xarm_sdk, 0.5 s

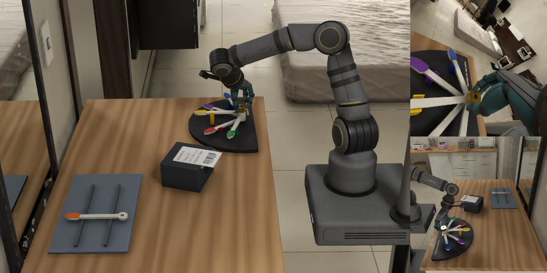R 359 -248 908, 0 0 -100, -65 -76 0, 28, tips 12 18 105, 20 59 105, 5 59 105. Base. Camera 398 1547 1852, 4 -86 -50, -100 -2 -3
arm.set_servo_cartesian([359.4, -248.3, 907.7, -179.8, -0.1, -40.6])
arm.set_gripper_position(291)
arm.move_thumb(12.0, 18.4, 104.6)
arm.move_index(20.2, 58.6, 105.0)
arm.move_middle(5.2, 58.7, 105.1)
base.move(0.0, 0.0, 0.0)

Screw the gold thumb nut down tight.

arm.set_servo_cartesian([359.1, -249.0, 911.8, -179.8, 0.0, 16.8])
arm.set_gripper_position(426)
arm.move_thumb(13.0, 12.1, 104.5)
arm.move_index(20.2, 65.0, 105.0)
arm.move_middle(5.2, 65.3, 105.1)
base.move(0.0, 0.2, 0.0)
